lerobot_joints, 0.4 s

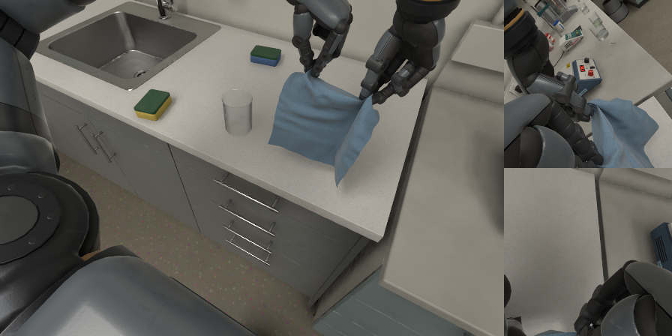R joints 108 40 -82 77 -79 92 -86, 525 55 227, -32 29 -90, 75 -51 -43, 0, tips 18 46 120, 24 54 123, 6 53 123, -14 43 57. L joints 75 83 -47 115 122 -69 -30, 520 152 250, 9 0 -100, -17 98 -1, 0, tips 16 -40 124, 24 -52 125, 6 -45 123, -14 -43 56. Torso joints 652. Camera 116 38 490, 53 31 -79, 50 -87 0
{"right_j1.pos": 108.5, "right_j2.pos": 40.2, "right_j3.pos": -81.8, "right_j4.pos": 76.9, "right_j5.pos": -79.0, "right_j6.pos": 91.7, "right_j7.pos": -85.7, "right_grip.pos": 0, "right_thumb_x.pos": 17.7, "right_thumb_y.pos": 45.8, "right_thumb_z.pos": 120.4, "right_index_x.pos": 24.2, "right_index_y.pos": 54.1, "right_index_z.pos": 123.2, "right_middle_x.pos": 5.6, "right_middle_y.pos": 53.4, "right_middle_z.pos": 123.0, "right_ring_x.pos": -13.6, "right_ring_y.pos": 43.0, "right_ring_z.pos": 56.6, "left_j1.pos": 74.8, "left_j2.pos": 82.8, "left_j3.pos": -47.5, "left_j4.pos": 114.7, "left_j5.pos": 121.5, "left_j6.pos": -69.3, "left_j7.pos": -29.6, "left_grip.pos": 0, "left_thumb_x.pos": 15.8, "left_thumb_y.pos": -40.5, "left_thumb_z.pos": 123.9, "left_index_x.pos": 23.9, "left_index_y.pos": -52.1, "left_index_z.pos": 125.4, "left_middle_x.pos": 5.6, "left_middle_y.pos": -44.7, "left_middle_z.pos": 123.4, "left_ring_x.pos": -13.6, "left_ring_y.pos": -42.8, "left_ring_z.pos": 56.2, "t1.pos": 652.4}

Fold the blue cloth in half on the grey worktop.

{"right_j1.pos": 108.4, "right_j2.pos": 40.2, "right_j3.pos": -81.9, "right_j4.pos": 76.8, "right_j5.pos": -79.0, "right_j6.pos": 91.7, "right_j7.pos": -85.7, "right_grip.pos": 0, "right_thumb_x.pos": 20.0, "right_thumb_y.pos": 62.2, "right_thumb_z.pos": 112.5, "right_index_x.pos": 23.4, "right_index_y.pos": 44.4, "right_index_z.pos": 119.5, "right_middle_x.pos": 5.6, "right_middle_y.pos": 43.7, "right_middle_z.pos": 117.7, "right_ring_x.pos": -13.4, "right_ring_y.pos": 42.6, "right_ring_z.pos": 57.0, "left_j1.pos": 74.8, "left_j2.pos": 82.8, "left_j3.pos": -47.5, "left_j4.pos": 114.7, "left_j5.pos": 121.5, "left_j6.pos": -69.3, "left_j7.pos": -29.6, "left_grip.pos": 0, "left_thumb_x.pos": 21.0, "left_thumb_y.pos": -69.2, "left_thumb_z.pos": 110.4, "left_index_x.pos": 22.9, "left_index_y.pos": -35.2, "left_index_z.pos": 118.3, "left_middle_x.pos": 5.6, "left_middle_y.pos": -34.6, "left_middle_z.pos": 117.1, "left_ring_x.pos": -13.5, "left_ring_y.pos": -42.9, "left_ring_z.pos": 56.1, "t1.pos": 652.5}
